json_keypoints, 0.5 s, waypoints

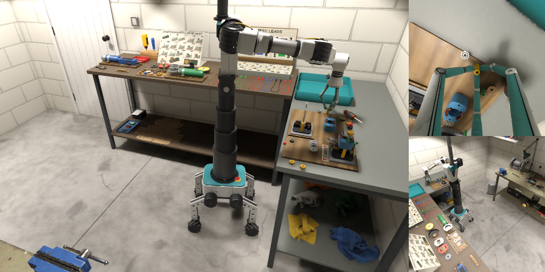R 619 67 896, 0 0 -100, 96 -28 0, 14, tips 0 -13 199, 12 7 200, -11 7 200. Base. Camera 22 -1445 1658, -9 83 -54, 100 9 -2
{"arm": {"points": [619.7, 66.8, 1016.3, 602.9, 71.9, 896.3, 635.7, 62.4, 896.2], "thumb": [0.0, -13.3, 199.3], "index": [12.0, 6.9, 199.5], "middle": [-11.4, 6.9, 199.6]}, "base": [0.0, 0.0, 0.000]}

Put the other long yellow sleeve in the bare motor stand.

{"arm": {"points": [619.9, 67.1, 1008.3, 610.1, 70.0, 888.3, 629.3, 64.5, 888.3], "thumb": [0.0, -8.0, 197.3], "index": [3.6, 2.2, 196.5], "middle": [-3.5, 1.8, 196.7]}, "base": [0.2, 0.1, 0.000]}
